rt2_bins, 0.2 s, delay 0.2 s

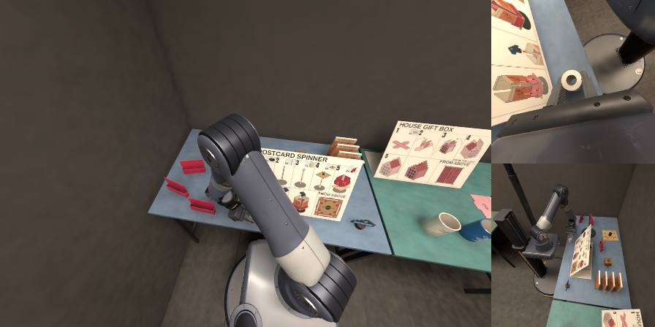R 274 176 48, -7 -65 -76, -99 10 0, 31. Base. Head 10 53. Camera 14 167 772, 60 10 -80, 17 -99 0

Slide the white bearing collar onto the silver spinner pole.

0 146 144 159 127 128 157 255 128 128 128 128 128
